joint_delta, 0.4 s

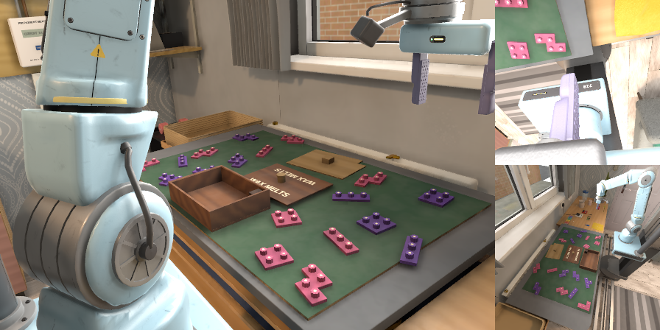R joints -25 13 -42 109 -10 72 -41, 464 -75 315, 0 0 -100, 0 -100 0, 72. Torso joints 509. Base. Camera 7 -362 431, 50 78 -37, 82 -56 -8

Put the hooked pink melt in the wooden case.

R499500500500499500502500 B500548499
